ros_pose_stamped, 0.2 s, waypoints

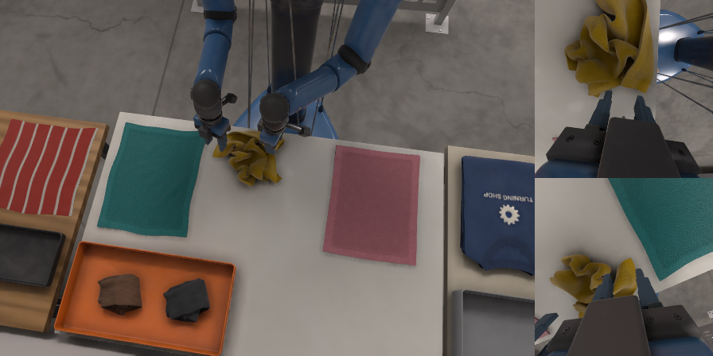R 365 -189 924, 19 2 -98, -36 -93 -8, 42. L 348 -9 937, 0 0 -100, -95 31 0, 42. Base. Camera 822 53 2039, -31 -6 -95, -14 99 -1
right_pose: {position: {x: 0.3646, y: -0.1887, z: 0.9237}, orientation: {x: -0.978, y: 0.187, z: -0.091, w: 0.025}}
right_gripper: {position: 0.0416}
left_pose: {position: {x: 0.3477, y: -0.0092, z: 0.9367}, orientation: {x: -0.589, y: 0.808, z: 0.000, w: 0.000}}
left_gripper: {position: 0.0415}
base: {forward: 0.0000, left: 0.0000, turn_left: 0.000}

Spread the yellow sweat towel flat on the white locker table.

right_pose: {position: {x: 0.3649, y: -0.1914, z: 0.9230}, orientation: {x: -0.978, y: 0.187, z: -0.091, w: 0.027}}
left_pose: {position: {x: 0.3481, y: -0.0123, z: 0.9366}, orientation: {x: -0.589, y: 0.808, z: 0.001, w: 0.001}}
base: {forward: -0.0001, left: -0.0006, turn_left: 0.000}
